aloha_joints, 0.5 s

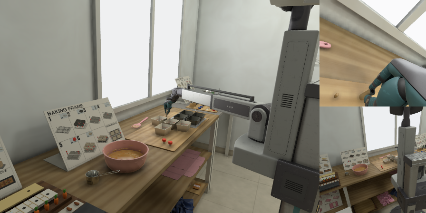R joints 16 88 288 0 -51 -1, 901 -221 49, 0 0 -100, 97 -26 0, 0, tips 15 37 122, 16 63 122, 6 37 86, -8 31 78, -18 32 70. Torso joints 596. Base. Camera -259 1168 570, 65 -72 -25, -74 -68 4
[0.272, 1.536, 0.288, 0.006, -0.889, -0.010, 0.00, 0.015, 0.037, 0.122, 0.016, 0.063, 0.122, 0.006, 0.037, 0.086, -0.008, 0.031, 0.078, -0.018, 0.032, 0.070, 0.596, 0.000, 0.000, 0.000]

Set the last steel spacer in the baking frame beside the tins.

[0.273, 1.565, 0.288, 0.006, -0.918, -0.010, 0.00, 0.016, 0.045, 0.119, 0.017, 0.053, 0.120, 0.007, 0.033, 0.079, -0.008, 0.030, 0.071, -0.016, 0.030, 0.063, 0.596, 0.000, 0.000, 0.000]
